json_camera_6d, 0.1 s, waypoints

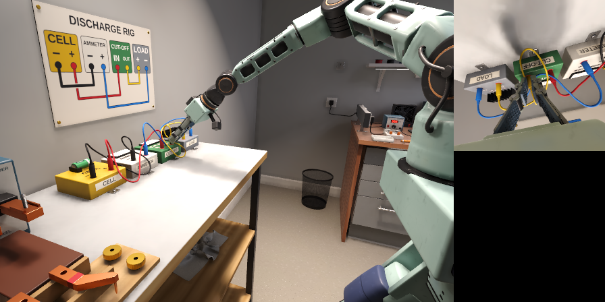R -186 -49 904, -67 58 46, -38 27 -89, 11. Base. Camera 298, 2 -96 -30
{"arm": {"position": [-0.186, -0.049, 0.904], "rotation": [0.638, 0.769, -0.039, -0.377, 0.268, -0.886], "gripper": 0.011}, "base": [0.000, 0.000, 0.000]}

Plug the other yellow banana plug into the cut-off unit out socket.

{"arm": {"position": [-0.185, -0.050, 0.903], "rotation": [0.640, 0.767, -0.042, -0.377, 0.267, -0.887], "gripper": 0.000}, "base": [0.000, 0.000, 0.000]}
